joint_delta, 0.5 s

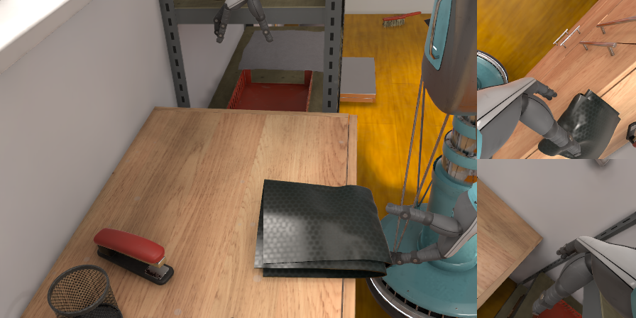R joints 87 5 -80 83 42 -88 75, 566 42 961, 0 0 -100, 100 0 0, 96, tips 15 -12 123, 21 106 124, 4 106 125. L joints 100 136 -146 120 -147 -1 20, 239 502 817, 99 0 -11, 11 0 99, 96, tips 15 12 123, 21 -102 125, 4 -106 125. Torso joints 281. Camera 333 1090 1411, 20 -78 -60, -98 -20 -8

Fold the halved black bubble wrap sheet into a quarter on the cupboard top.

R500500500499500500500500 L266525707636626532588500t501499500i500497499m500500500
